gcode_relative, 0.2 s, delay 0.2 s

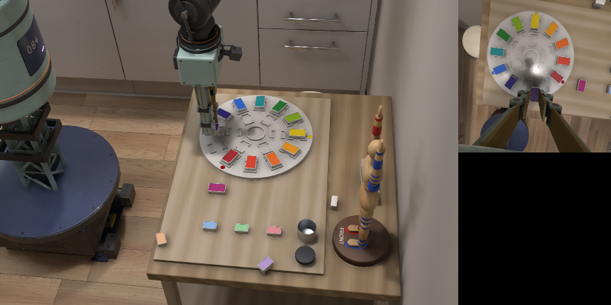R 648 -212 79, 0 -2 -100, 0 -100 2, 23. Camera 903 -1215 1129, -14 65 -75, 99 14 -6

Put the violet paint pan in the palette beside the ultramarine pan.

G91 G1 X0.2 Y1.5 Z-8.9 A0.0 B0.0 C0.0 S17.4
